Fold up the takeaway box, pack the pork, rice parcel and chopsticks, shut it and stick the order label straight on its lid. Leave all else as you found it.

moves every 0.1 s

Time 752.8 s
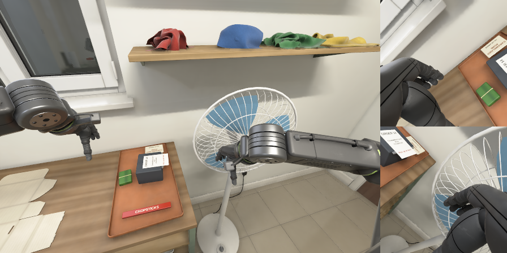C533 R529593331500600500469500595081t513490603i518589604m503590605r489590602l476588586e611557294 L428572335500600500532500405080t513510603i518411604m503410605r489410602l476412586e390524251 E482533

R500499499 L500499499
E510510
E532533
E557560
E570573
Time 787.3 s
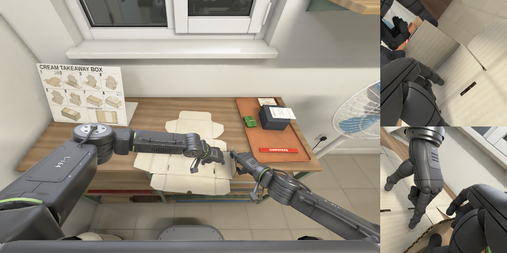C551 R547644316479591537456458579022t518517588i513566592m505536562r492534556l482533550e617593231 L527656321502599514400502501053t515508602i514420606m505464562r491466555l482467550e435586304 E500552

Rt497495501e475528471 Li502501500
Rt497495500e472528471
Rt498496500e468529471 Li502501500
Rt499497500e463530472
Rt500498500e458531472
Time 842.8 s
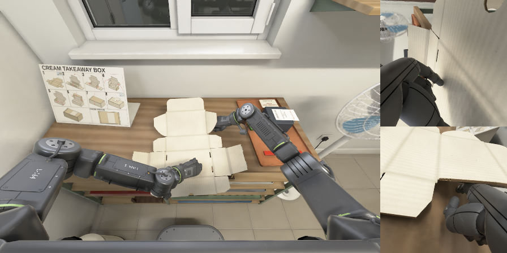C551 R535653362489599503404488524000t522570573i513616586m505537562r492534555l482533550e582601288 L502655319501570571400502500054t513508603i513420606m505464562r492467555l482467550e413589293 E500552

R503471459500485501500i506508490e534497481 Li506504502
R505480454499484496500i515510488e535492483
R505489452499483491500i515508489e532488486 Lt503499500
R503498455499483487500i515502496e526485492
R500503460499483485500i514495505e518484499 Li505502500
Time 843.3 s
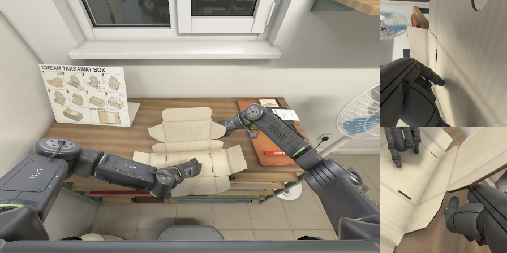C552 R537645346494600502400494503000t522570573i525627571m505537562r492534555l482533550e595598281 L502656319501570571400502500052t513508603i514421607m505464562r492467555l482467550e413589293 E500552

R499506464499487482500e513486502 Lt503499500i505501500
R499505467500491479500i504495507e511485504 Li505500500
R499503473501495477500i495496507e507483509 Lt504500500
R499500482501497477500i486496507e502481514 Lt504500500
R499497497500499489500i485494508e500482515
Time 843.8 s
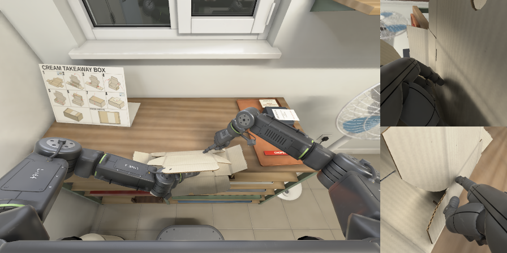C551 R537646334521598502403521491000t522570573i525623578m505537562r492534555l482533550e599591283 L502656319500570571400501500053t514507603i514420606m505464562r492467555l482467550e413589294 E500552

R500496511499499503500i485490510
R501498523499500515500i492488511
R501503529498500520500i502491508
R501508535499500519500i514498502 Li504500500
R502511540500501515500i514507494
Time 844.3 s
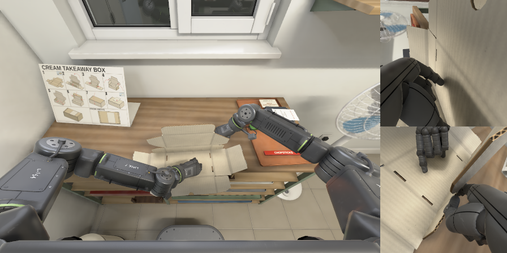C551 R537646342508600500401508491000t522571571i515612589m505537562r492534555l482533550e597590286 L502655319500570571400501500053t514507603i514420606m505464562r492467555l482467550e413589294 E500552

R515509539500503509500t500498502i515512487
R531503534501506504500t501494504i516511485
R546492526501509501500t500495504i509508487
R555484518501511500500t498500502i499503495 Li504501501
R560480511501513500500t497502501i490498505e525484490
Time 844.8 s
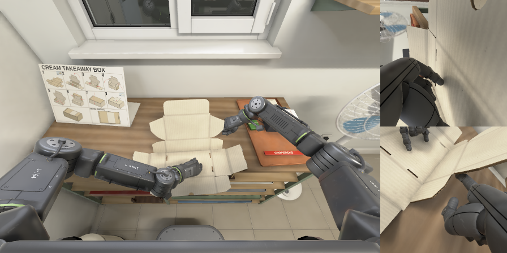C552 R548646354500600500400500499001t522568574i532626572m505537562r492534555l482533550e595589289 L502655319500570571400501500053t514507603i514420606m505464562r492467555l482467550e413589293 E500552

R560479506501513500500t498503499i491495508e528483487
R546484503500510500500t499502499i494495507 Li503501501
R527491501500506500500i498497504
R511496500 Li503500500
hold
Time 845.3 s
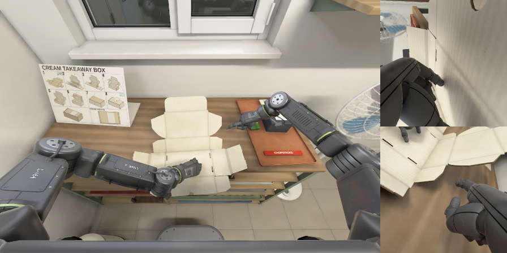C551 R564641356500600500401500511000t520571573i523621581m505537562r492534555l482533550e602585285 L502656319501570571400501500052t514507603i513421606m505464562r492467555l482467550e413589293 E500552

Li504498500
Li504498500
hold
Li504497499
hold
R499500500
Li503497500
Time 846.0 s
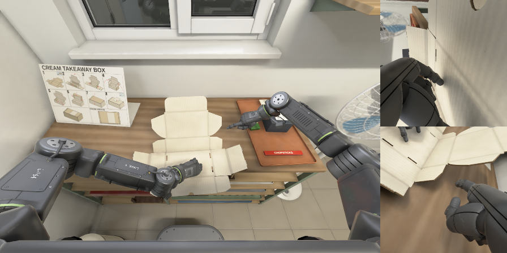C551 R565641356500600500401500511000t520571573i523621581m505537562r492534555l482533550e602585285 L502656319500570571400501499053t514507603i513420605m505464562r492467555l482467550e413589294 E500552

Li503498500
R500500500
hold
hold
Li503499500
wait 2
Li503500501
hold
Rt499498502i499497503
R499496488501504502500t496471517i491466516 L498497502498499500500i504500500
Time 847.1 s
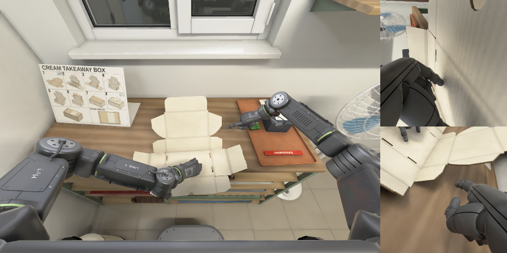C551 R565641356500600500401500512000t520569574i522618584m505537562r492534555l482533550e602585285 L502656319500570571400501500053t513507603i513420606m505464562r492467555l482467550e413589293 E500552

R497491471502511505500t494444517i491447510 L496486503495498500500
R496485454503516507500t497449514 L493482505490497500500i503500500
R495481443503519509500t497467504i499478495 L491482506485496499500t499502500i500497499
R493480437503520510500t498486500 L489488507481496499500t496503500i497493498
R490481436503521511500t498494499 L487494509478496498500i497492498
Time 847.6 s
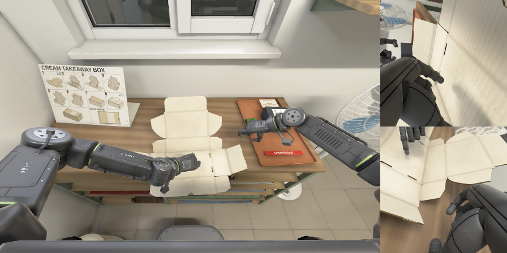C552 R563635338491599506406490533026t514514592i513567591m505537562r492534555l482533550e617582266 L499651321498581558400501495057t514510603i515415605m505464562r492467555l482467550e410582296 E500552

R485485436503520511500 L486497510477495498500
R478490436503519511500t498499499 L486498511477495498500
R469498438503516510500t500500499 L486498510478495498500e505463515
R461505441503513509500 L486499511478495498500e509462516
R455510445504510509500 L487502510478495498500
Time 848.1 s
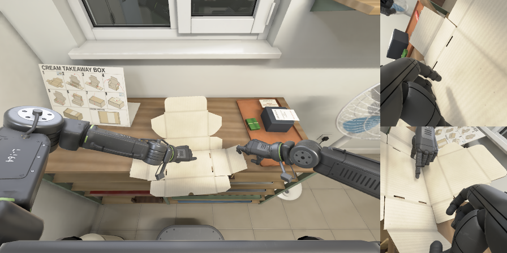C552 R553634315483597514419478554027t514512590i513567591m505537562r492534555l482533550e627569248 L494651324498595530401501489060t513510603i513411604m505464562r492467555l482467550e410569301 E500552

R451513448504508508500 L488508510480495499500
R448514449504508508500 L490514508485496499500
R449514451504508507500 L493520505
R451516453505509507500 L496519502
R452518456505509506500
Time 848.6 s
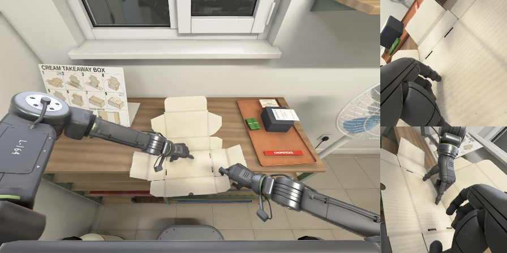C551 R533640296475594521428467560027t514512590i513567591m505537562r492534555l482533550e623583237 L491656326498599515401500485061t512511603i513411604m505464562r492467555l482467550e416562305 E500552

R454524464504508505500 L498510499499500500500
R456529475504506504500
R459533486503504503500
R462534494503502503500
R466535499 Lt503499501
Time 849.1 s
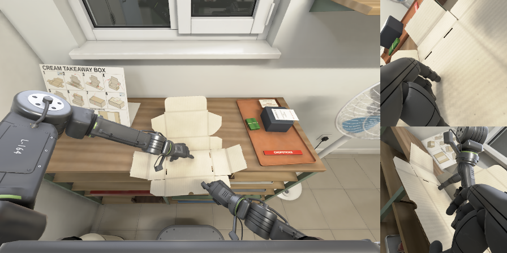C551 R517652289471592528434460563027t514512590i513567591m505537562r492534555l482533550e607604222 L491656327498599514401500485061t511511603i512411604m505464562r492467555l482467550e417562306 E500552

R468535502502500502500 Lt503498501
R474528502 Li502500500
R484517502501500501500 Lt504498500i503500500
R492508501
L498509500
